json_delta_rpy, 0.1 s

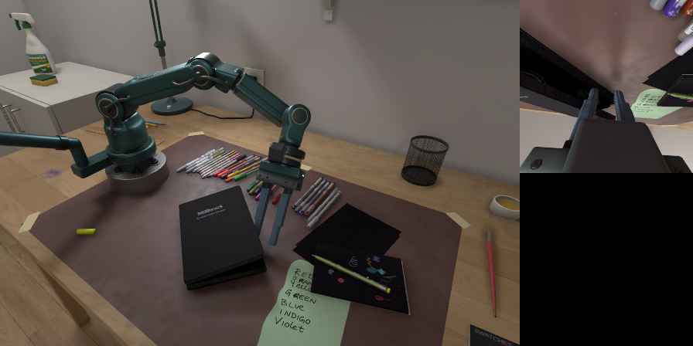R 402 -14 25, 9 -62 -78, 99 16 -1, 25. Camera 626 -341 434, -48 68 -56, 82 57 -2

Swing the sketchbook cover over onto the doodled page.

{"arm": {"position": {"x": 1.6, "y": 2.3, "z": 0.4}, "grip": 0.30}}
